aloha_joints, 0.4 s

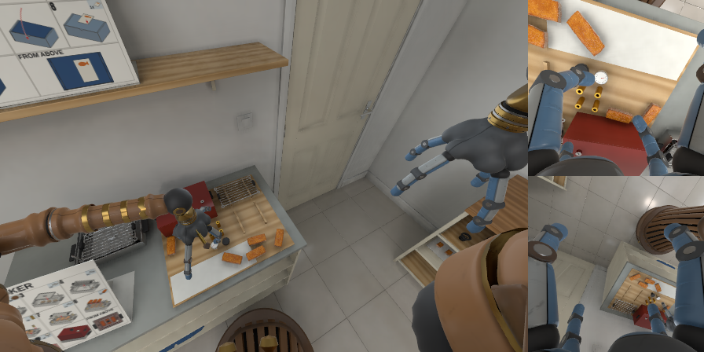R joints 104 95 -64 136 112 -104 -54, 355 -481 529, 0 0 -100, 0 100 0, 195, tips 0 -110 179, 109 0 179, 0 109 179, -109 0 179. L joints 59 75 -116 129 61 -80 65, 472 207 135, 0 0 -100, -98 19 0, 195, tips 0 142 158, 60 0 179, 0 -139 161, -60 0 179. Torso joints 524. Base. Camera 112 -11 906, 66 -8 -75, -12 -99 0
[1.031, 1.310, -2.026, 2.244, 1.073, -1.399, 1.130, 1.00, 0.000, 0.142, 0.158, 0.060, 0.000, 0.179, 0.000, -0.139, 0.161, -0.060, 0.000, 0.179, 1.821, 1.658, -1.117, 2.376, 1.963, -1.810, -0.948, 1.00, 0.000, -0.110, 0.179, 0.109, 0.000, 0.179, 0.000, 0.109, 0.179, -0.109, 0.000, 0.179, 0.524, 0.000, 0.000, 0.000]

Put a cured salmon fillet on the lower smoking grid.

[0.857, 1.227, -2.049, 2.285, 0.996, -1.463, 1.242, 1.00, 0.000, 0.142, 0.158, 0.060, 0.000, 0.179, 0.000, -0.140, 0.160, -0.060, 0.000, 0.179, 1.821, 1.657, -1.118, 2.377, 1.962, -1.810, -0.948, 1.00, 0.000, -0.110, 0.179, 0.109, 0.000, 0.179, 0.000, 0.109, 0.179, -0.109, 0.000, 0.179, 0.524, 0.000, 0.000, 0.000]
